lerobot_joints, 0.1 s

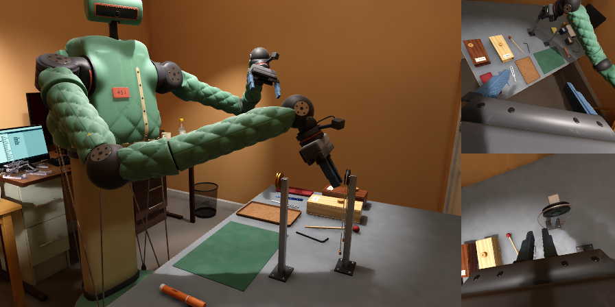R joints 62 13 -55 77 -142 81 39, 1001 52 217, 51 15 -85, 18 -98 -7, 17. L joints 14 69 10 137 -89 73 24, 578 349 435, 52 -53 -67, -50 -82 27, 110. Torso joints 743. Camera 1287 -720 467, -62 75 -22, 77 64 0
{"right_j1.pos": 62.3, "right_j2.pos": 12.7, "right_j3.pos": -54.6, "right_j4.pos": 77.1, "right_j5.pos": -141.8, "right_j6.pos": 80.8, "right_j7.pos": 39.1, "right_grip.pos": 16, "left_j1.pos": 13.8, "left_j2.pos": 69.5, "left_j3.pos": 9.7, "left_j4.pos": 137.1, "left_j5.pos": -89.2, "left_j6.pos": 73.1, "left_j7.pos": 23.6, "left_grip.pos": 100, "t1.pos": 743.0}

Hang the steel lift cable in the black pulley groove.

{"right_j1.pos": 62.6, "right_j2.pos": 13.5, "right_j3.pos": -53.5, "right_j4.pos": 81.5, "right_j5.pos": -141.4, "right_j6.pos": 84.8, "right_j7.pos": 40.4, "right_grip.pos": 16, "left_j1.pos": 14.0, "left_j2.pos": 69.6, "left_j3.pos": 9.5, "left_j4.pos": 137.0, "left_j5.pos": -89.1, "left_j6.pos": 73.1, "left_j7.pos": 23.6, "left_grip.pos": 100, "t1.pos": 741.8}
